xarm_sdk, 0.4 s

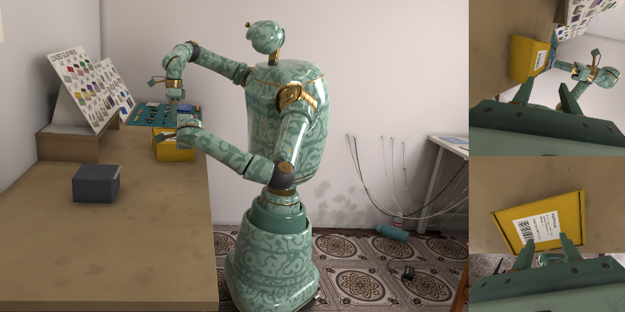R 481 -68 139, -1 7 -100, 0 -100 -7, 50. L 484 154 149, 0 -96 -27, 1 -27 96, 50. Base. Camera 681 1431 528, -28 -90 -33, -96 27 9
right.set_servo_cartesian([481.1, -67.8, 138.8, -176.1, 0.3, -0.2])
right.set_gripper_position(384)
left.set_servo_cartesian([483.8, 153.6, 149.1, 105.4, 0.4, -0.1])
left.set_gripper_position(389)
base.move(0.0, 0.0, 0.0)

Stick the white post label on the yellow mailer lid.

right.set_servo_cartesian([473.3, -149.1, 165.5, -169.3, 0.3, -0.1])
left.set_servo_cartesian([484.2, 160.9, 154.9, 105.4, 0.4, -0.1])
base.move(0.0, 0.1, 0.0)
